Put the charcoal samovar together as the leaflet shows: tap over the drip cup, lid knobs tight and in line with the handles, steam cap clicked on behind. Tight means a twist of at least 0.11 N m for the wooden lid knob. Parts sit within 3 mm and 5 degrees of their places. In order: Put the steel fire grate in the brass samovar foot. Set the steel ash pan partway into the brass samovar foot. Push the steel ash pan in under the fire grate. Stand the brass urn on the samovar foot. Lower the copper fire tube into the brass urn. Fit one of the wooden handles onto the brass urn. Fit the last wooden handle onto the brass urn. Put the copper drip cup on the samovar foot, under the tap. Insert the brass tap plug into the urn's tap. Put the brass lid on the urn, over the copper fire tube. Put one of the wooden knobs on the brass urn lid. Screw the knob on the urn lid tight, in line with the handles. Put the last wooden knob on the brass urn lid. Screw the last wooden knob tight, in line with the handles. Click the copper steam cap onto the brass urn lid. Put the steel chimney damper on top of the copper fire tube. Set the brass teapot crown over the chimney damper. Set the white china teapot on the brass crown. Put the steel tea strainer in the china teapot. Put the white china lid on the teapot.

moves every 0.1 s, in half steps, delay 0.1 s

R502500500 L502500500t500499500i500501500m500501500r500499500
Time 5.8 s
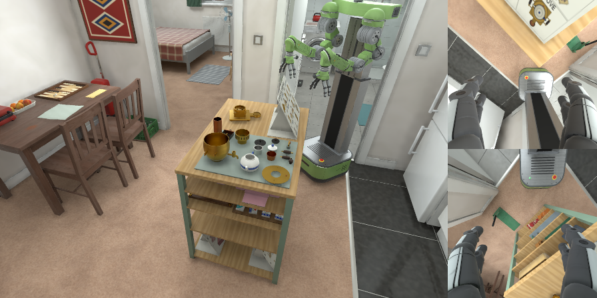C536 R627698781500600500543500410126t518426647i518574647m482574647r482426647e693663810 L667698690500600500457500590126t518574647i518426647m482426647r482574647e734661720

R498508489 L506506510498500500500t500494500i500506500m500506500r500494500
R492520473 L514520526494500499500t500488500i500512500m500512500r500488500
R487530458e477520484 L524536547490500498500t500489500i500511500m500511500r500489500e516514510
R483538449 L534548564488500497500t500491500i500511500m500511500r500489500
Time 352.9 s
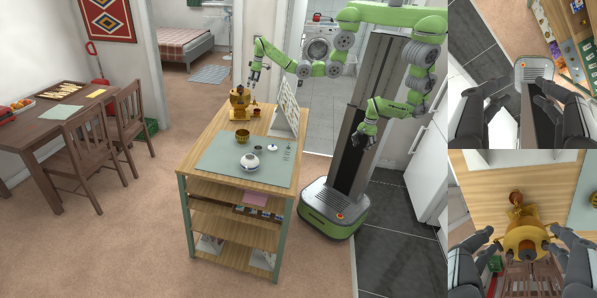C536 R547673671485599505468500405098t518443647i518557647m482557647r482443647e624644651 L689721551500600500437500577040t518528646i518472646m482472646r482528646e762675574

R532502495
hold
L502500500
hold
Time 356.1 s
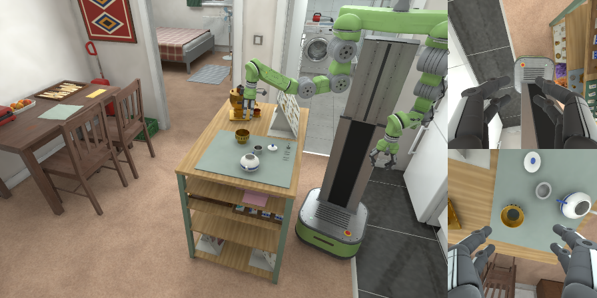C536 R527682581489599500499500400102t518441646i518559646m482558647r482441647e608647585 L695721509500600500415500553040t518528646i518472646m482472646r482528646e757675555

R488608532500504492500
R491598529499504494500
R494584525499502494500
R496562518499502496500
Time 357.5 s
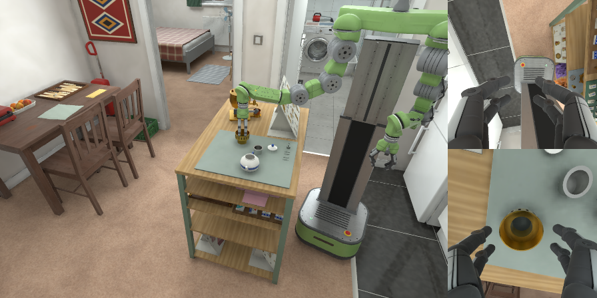C536 R523714589500600500495500400102t518441646i518559646m482558647r482441647e602657588 L695721509500600500415500553040t518528646i518472646m482472646r482528646e757675555

hold
hold
R505518503
R507536506t500505500i500497500m500498499r500502499 L504502501
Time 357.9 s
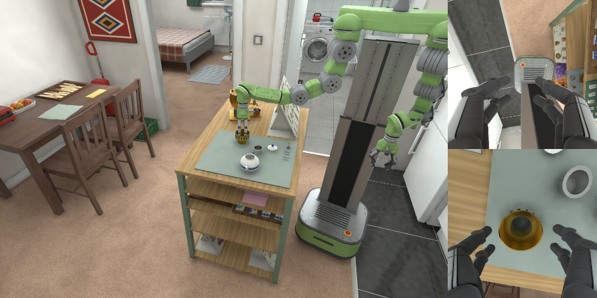C536 R523714589500600500495500400102t518441646i518559646m482558647r482441647e602657588 L695721509500600500415500553040t518528646i518472646m482472646r482528646e757675555

R507542504t500510500i500491500m500493499r500507499
R504532501t500512500i500487500m500488500r500512500
R504518501i500487500m500487500r500513500
Rt500497500i500488500m500487500r500513500
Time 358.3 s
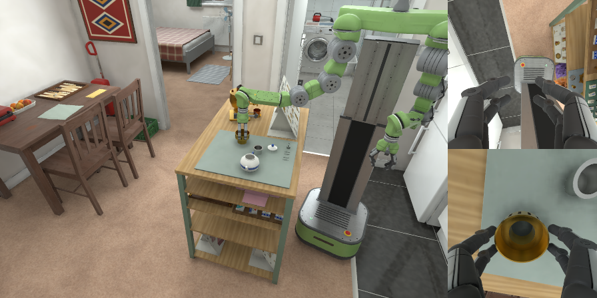C536 R523722590500600500495500400082t518451646i518549646m482550646r482450646e602660588 L695721509500600500415500553040t518528646i518472646m482472646r482528646e757675555

Ri500496500m500497500r500503500
Rt500504501i500489500m500490500r500511500
Rt500511501i500480499m500481499r500520499
Rt500512500i500479498m500480498r500522498
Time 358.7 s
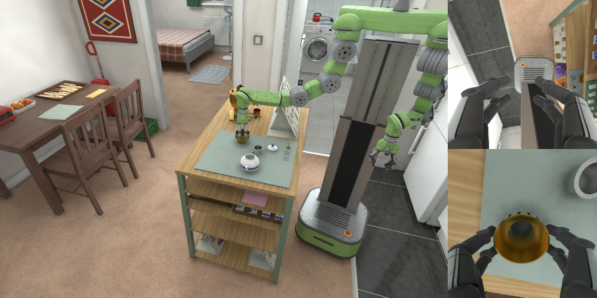C536 R523722590500600500495500400080t518450647i518546647m482545647r482452646e602660588 L695721509500600500415500553040t518528646i518472646m482472646r482528646e757675555

Rt500510500r500522498
hold
R505496503
R504476507
R504452517498502500500
R501424537500506500500
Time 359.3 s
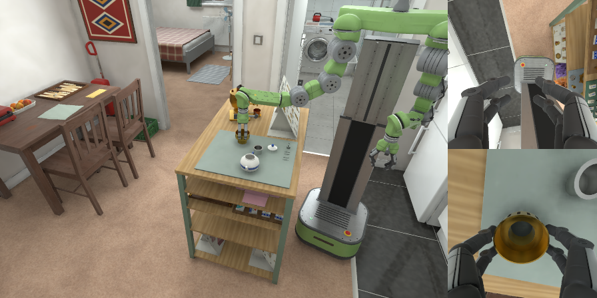C536 R523721590500600500495500400078t519451647i518545647m482544647r482452646e603660588 L695721509500600500415500553040t518528646i518472646m482472646r482528646e757675555

R504412561500512500500
R502408577500514500500
R502414585500516500500
R501416589500516500500e469446536
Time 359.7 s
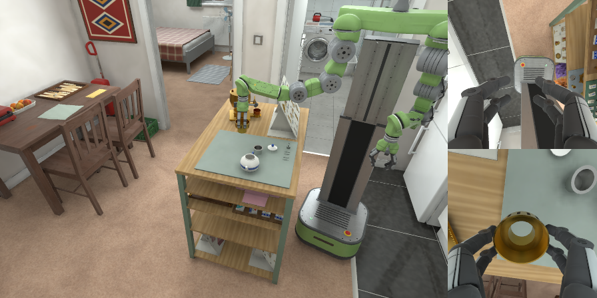C536 R523706601500600499488499401078t519451647i518545647m482544647r482452646e601654592 L695721509500600500415500553040t518528646i518472646m482472646r482528646e757675555

R503418591500516500500
R503418591500518500500
R505424592500518498500
R505422592502516500500
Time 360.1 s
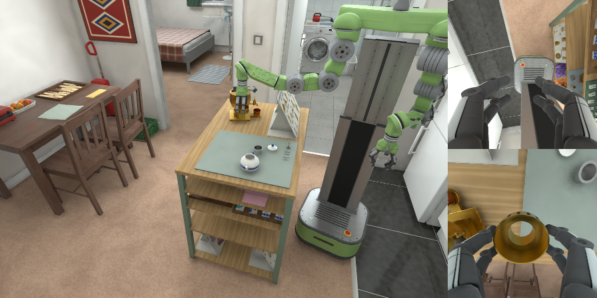C536 R523690619500600499477499403078t519451647i518545647m482544647r482452646e598645600 L695721509500600500415500553040t518528646i518472646m482472646r482528646e758674555

R505424592502516500500
R504426594500518500500
R504430596500518500500
R505434598502518500500
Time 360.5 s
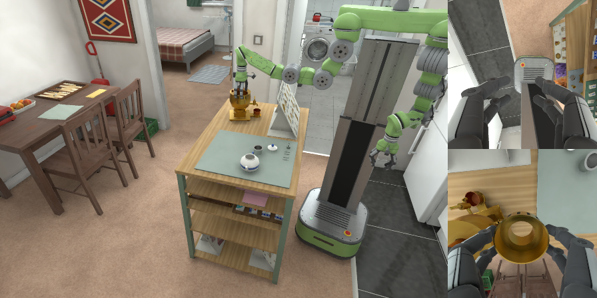C536 R522673640500600499463499407078t519451647i518545647m482544647r482452646e592630612 L695721509500600500415500553040t518528646i518472646m482472646r482528646e758674555

R507440600502516500500
R506450602502516500500
R507464600502516500500
R509480591502514500500
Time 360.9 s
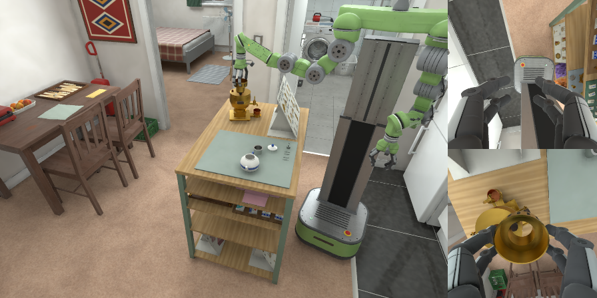C536 R522663659500600499454499411078t519451647i518545647m482544647r482452646e589621621 L695721509500600500415500553040t518528646i518472646m482472646r482528646e757674555

R509498576502512500500
R507514547
R507520524501504502500
R507516506
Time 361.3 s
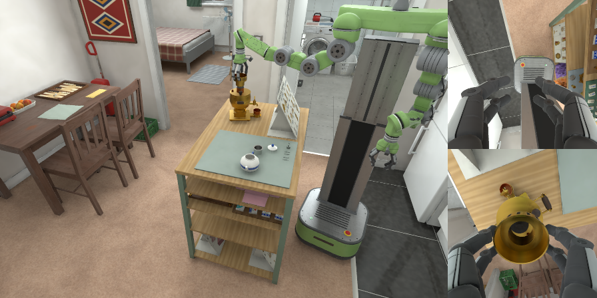C536 R523663675501600499447500415078t519451647i518545647m482544647r482452646e586616631 L695721510500600500415500553040t518528646i518472646m482472646r482528646e757674555

hold
hold
hold
hold
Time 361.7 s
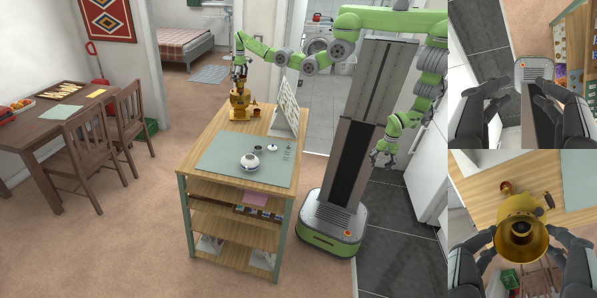C536 R523665676500600500446500416078t519451647i518545647m482544647r482452646e586618631 L695721509500600500415500553040t518528646i518472646m482472646r482528646e757674555

R511494496 Le490524483
R514494493
R514498493
R509498496
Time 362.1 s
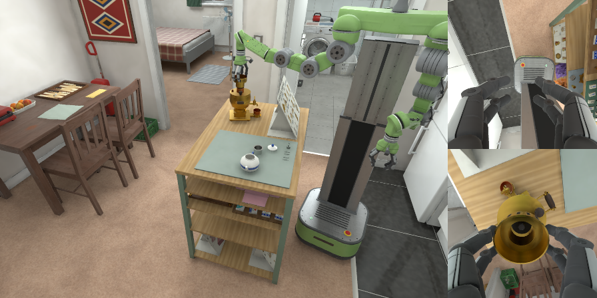C536 R523665675500600500446500416078t519451647i518545647m482544647r482452646e587620631 L695721509500600500415500553040t518528646i518472646m482472646r482528646e757676555

hold
hold
hold
hold
hold
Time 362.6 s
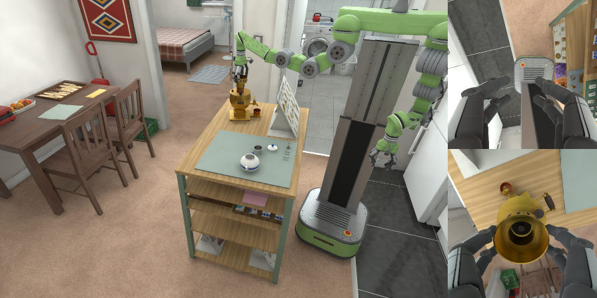C536 R523665675500600500446500416078t519451647i518545647m482544647r482452646e587620631 L695721509500600500415500553040t518528646i518472646m482472646r482528646e757676555

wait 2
R509496496
Ri501481498m501482499r501522499
Ri501481498m501482499r501522499
Ri501481498m501482498r501523498
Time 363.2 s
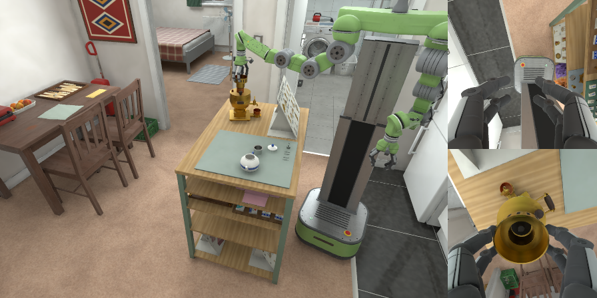C536 R524665675500600500446500416077t519451647i518545647m482544647r482452647e587620631 L695721509500600500415500553040t518528646i518472646m482472646r482528646e757676555

Ri501481498m501482498r501523498
Ri501481498m501482498r501522498
R509498498i501481498m501482498r501522498
R508500500i501481498m501482498r501523498
R508502500i501481498m501482498r501523498
R508504500t499509500i501481498m501482498r501523498
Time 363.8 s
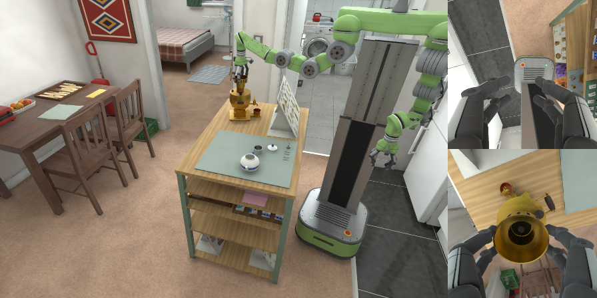C536 R524666675500600500446500416078t519451647i518545647m482544647r482452647e587620631 L695721509500600500415500553040t518528646i518472646m482472646r482528646e757676555

R509506498i502481498m502482498r502522498
R507506498i502481498m502482498r502522498
R507502498i502481498m502482498r502523498
Ri502481498m502482498r502523498
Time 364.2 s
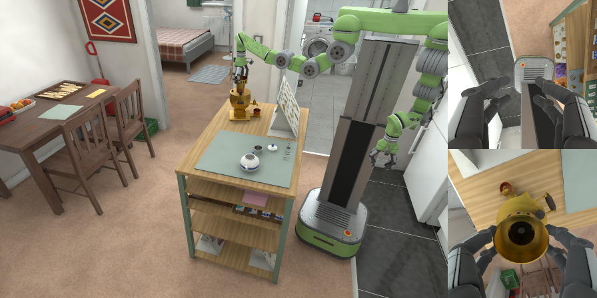C536 R524667675500600500446500416078t519451647i518545647m482544647r482452647e587621631 L695721509500600500415500553040t518528646i518472646m482472646r482528646e757676555

Ri502481498m502482498r502522498
Ri502481498m502482498r502522498
Ri502481498m502482498r502522498
Ri502481498m502482498r502522498
Ri502481498m502482498r502522498
Ri502481498m502482498r502522498
Ri502481498m502482498r502522498
Ri502481498m502482498r502522498
Ri502481498m502482498r502522498
R506502499i502481498m502482498r502522498
Ri502481498m502482498r502522498
R504502499i502481498m502482498r502522498
Ri502481498m502482498r502522498
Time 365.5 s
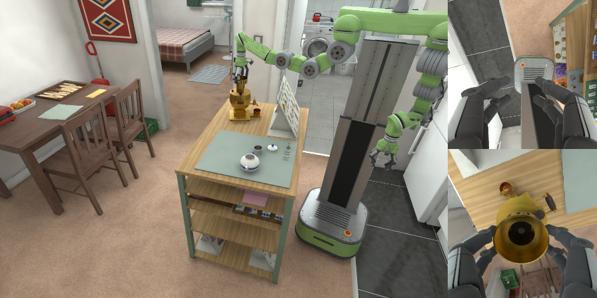C536 R524667675500600500446500416078t519451647i518545647m482544647r482452647e587621631 L695721509500600500415500553040t518528646i518472646m482472646r482528646e757676555

R504502499i502481498m502482498r502522498
R504502499i502481498m502482498r502522498
Ri502481498m502482498r502522498
R504502499i502481498m502482498r502522498
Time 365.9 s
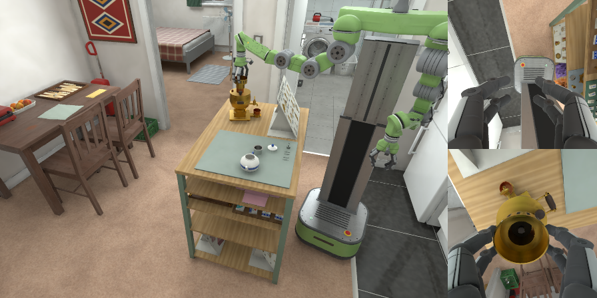C536 R523667675500600500446500416078t519451647i518545647m482544647r482452647e587621631 L695721509500600500415500553040t518528646i518472646m482472646r482528646e757676555

R506502499i502481498m502482498r502522498
R509502498i502481498m502482498r502522498
Ri502481498m502482498r502522498
R507500498498500500500i502481498m502482498r502522498
Ri502481498m502482498r502522498
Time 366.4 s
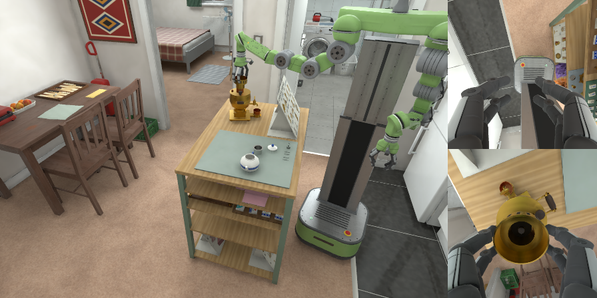C536 R523667675500600500446500416078t519451647i518545647m482544647r482452647e587621631 L695721509500600500415500553040t518528646i518472646m482472646r482528646e757676555

Ri502481498m502482498r502522498
Ri502481498m502482498r502522498
Ri502481498m502482498r502522498
Ri502481498m502482498r502522498
Ri502481498m502482498r502522498
Ri502481498m502482498r502522498
R508504500i502481498m502482498r502522498
Ri502481498m502482498r502522498
R507502498i502481498m502482498r502522498
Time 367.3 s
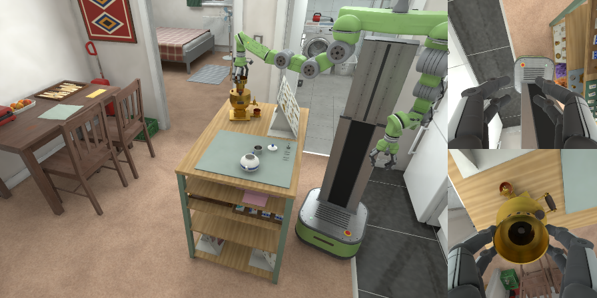C536 R524667675500600500446500416078t519451647i518545647m482544647r482452647e587621631 L695721509500600500415500553040t518528646i518472646m482472646r482528646e757676555

R505498495i503481498m503482498r503522498
R507500498i503481498m503482498r503522498
R504498499i503481498m503482498r503522498
Ri503481498m503482498r503522498
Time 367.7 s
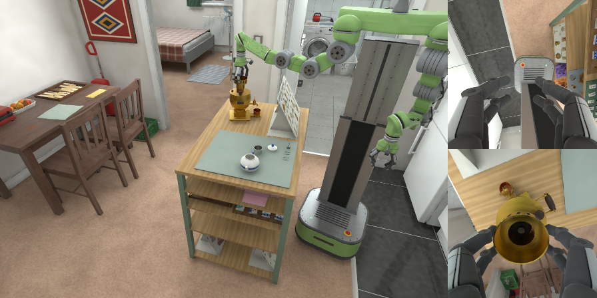C536 R524667675500600500446500416078t519451647i518545647m482544647r482452647e587621631 L695721509500600500415500553040t518528646i518472646m482472646r482528646e757676555

R504498499i503481498m503482498r503522498
R508496502i503481498m503482498r503522498
Ri503481498m503482498r503522498
R508498500i503481498m503482498r503522498
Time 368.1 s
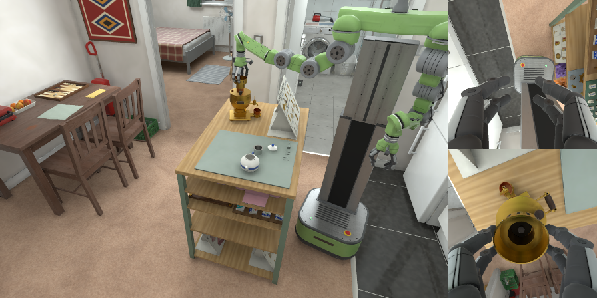C536 R523667675500600500446500416078t519451647i518545647m482544647r482452647e586621631 L695721509500600500415500553040t518528646i518472646m482472646r482528646e757676555

R509500498i503481498m503482498r503522498
R508502500i503481498m503482498r503522498
R508500500t498509499i503481498m503482498r503522498
R507500498i503481498m503482498r503522498
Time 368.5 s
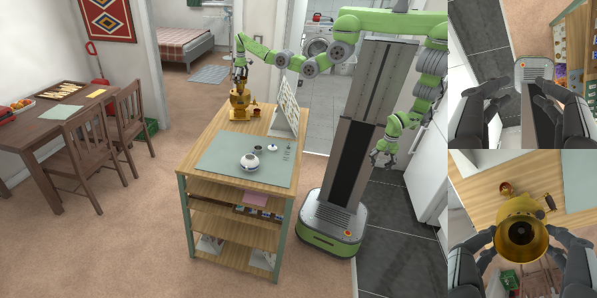C536 R523667675500600500446500416078t519451647i518545647m482544647r482452647e587621631 L695721509500600500415500553040t518528646i518472646m482472646r482528646e757676555

R507502498498500500500i503481498m503482498r503522498
R509506498496500499500t499509500i503481498m503482498r503522498
R509506498496500501500i503481498m503482498r503522498
R509508498494498501500i503481498m503482498r503522498
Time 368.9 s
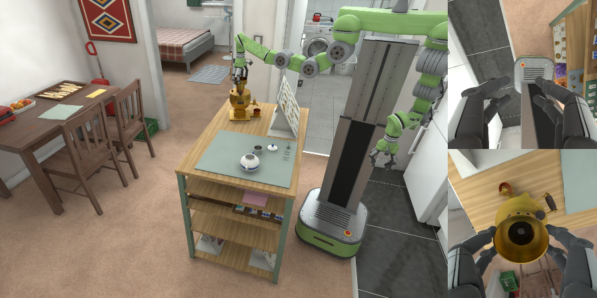C536 R523669675501600498446499416078t518451647i518544647m482544647r482452647e586621632 L695721509500600500415500553040t518528646i518472646m482472646r482528646e757676555

R509506498494498499500i503481498m503482498r503522498
R509506498i503481498m503482498r503522498
R507506496496500499500i503481498m503482498r503522498
R509506496i503481498m503482498r503522498
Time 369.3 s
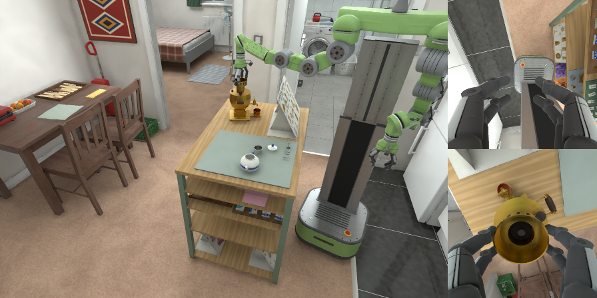C536 R523671675501600495447496415078t518451647i518544647m482544647r482452647e586621633 L695721509500600500415500553040t518528646i518472646m482472646r482528646e757676555

R509506496496500499500i503482498m503482498r503522498
R509506496i503482498m503482498r503522498
R509506496496498499500i503482498m503482498r503522498
R509508496i503482498m503482498r503522498
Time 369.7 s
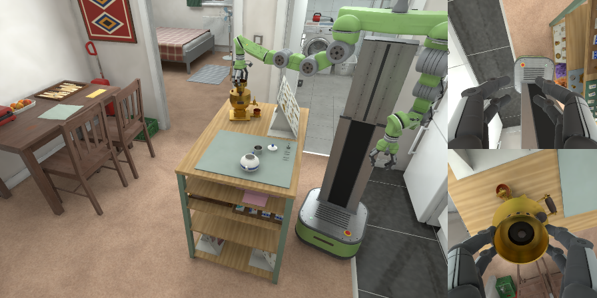C536 R523673675502600493447495415078t518451647i518544647m482544647r482452647e586621634 L695721509500600500415500553040t518528646i518472646m482472646r482528646e757676555

R509506496i503482498m503482498r503522498
R509506496i503482498m503482498r503522498
R510506494i502482498m502482498r502522498
R509506496i502482498m502482498r502522498
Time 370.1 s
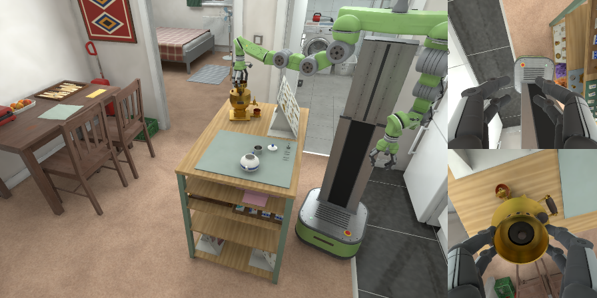C536 R523675675502600492447495415078t518451647i518544647m482544647r482452646e585622634 L695721509500600500415500553040t518528646i518472646m482472646r482528646e757676555

R509506496i502482498m502482498r502522498
R509508496i502482498m502483498r502522498
R507508496500500498500i502482498m502482498r502522499
R507510496502498499500i502481498m502483498r502522499
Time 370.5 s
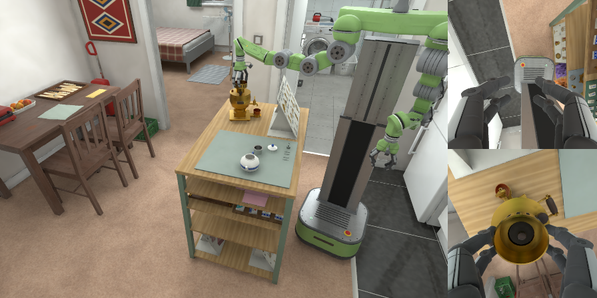C536 R524675675502600493447495415078t518451647i518544647m482544647r482452646e585622633 L695721509500600500415500553040t518528646i518472646m482472646r482528646e757676555

R509508496502498499500i502481498m502482498r502522499
R509508498502500499500i502481498m502483498r502522499
R509506498502500499500i502482498m502483498r502522499
R509506498504500499500i502481498m502482499r502522499
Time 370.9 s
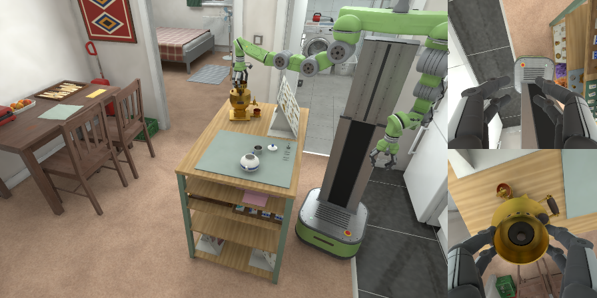C536 R523675675503600496448498415078t518451647i518544647m482544647r482452646e585623632 L695721509500600500415500553040t518528646i518472646m482472646r482528646e757676555

Ri502481498m502482499r502522499
R508506500502500499500i502481498m502482499r502522499
R508506500500500500500i502481498m502482498r502522499
R506498499t500510500i502481498m502482498r502522499
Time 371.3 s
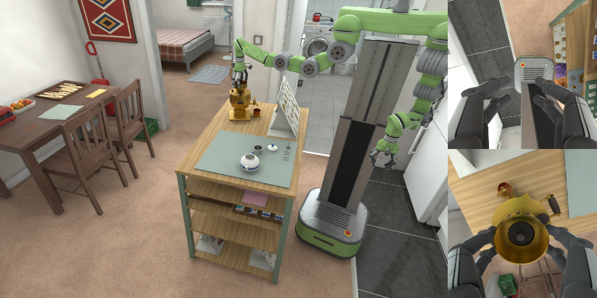C536 R523675675503600499448501415078t518451647i518544647m482544647r482452646e586624631 L695721509500600500415500553040t518528646i518472646m482472646r482528646e757676555

Ri502481498m502482498r502522498
Ri502481498m502482499r502522499
Ri502481498m502483498r502523498
Ri502481498m502483498r502523498
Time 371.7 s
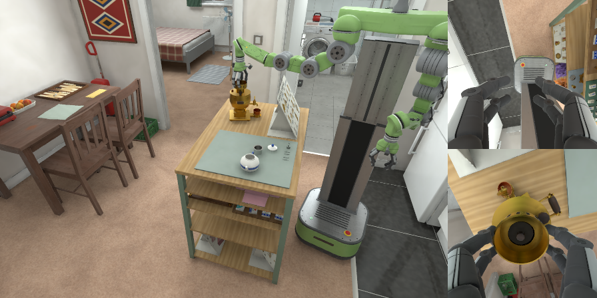C536 R523675675503600499448500415078t518451647i518544647m482544647r482452646e586624631 L695721509500600500415500553040t518528646i518472646m482472646r482528646e757676555

R507496498i502481498m502483498r502522498
Ri502481498m502483499r502522499 L504502501
Ri502481498m502483499r502522499
Ri502481498m502483498r502522498
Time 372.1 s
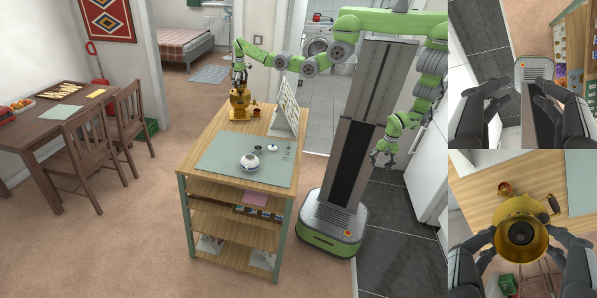C536 R523675675503600499448500415078t518451647i518544647m482544647r482452646e585624631 L695721509500600500415500553040t518528646i518472646m482472646r482528646e757676555

Ri502481498m502483498r502523498
Ri502481498m502483498r502523498
Ri502481498m502483498r502522498
Ri502481498m502483498r502522498
R509496498i502482498m502483498r502522498
R509498498t500505500i501491499m501491499r501511500
Rt500499500i500499500m500499500r500500501
Ri500501500m500501500r500499500
Rt500498500i500501500m500501500r500499500
Rt500498500i500502500m500502500r500499500
